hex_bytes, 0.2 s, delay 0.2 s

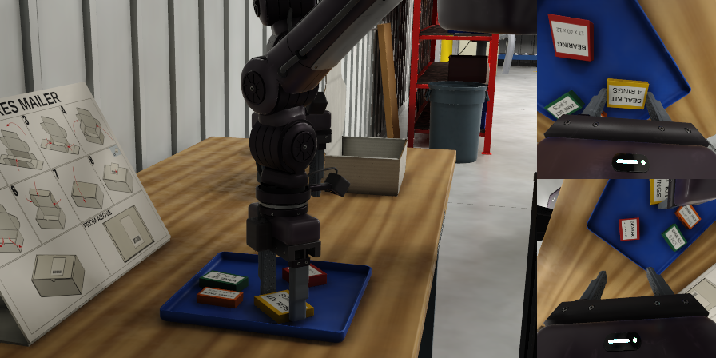R 35 279 1083, 0 100 0, -90 0 -44, 72. L 20 380 906, 0 100 -1, 47 -1 -88, 68. Base. Camera 400, 0 23 97, 100 0 0

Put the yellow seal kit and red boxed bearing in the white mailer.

80080080080080080057B7F98377728017FD67D755800800800
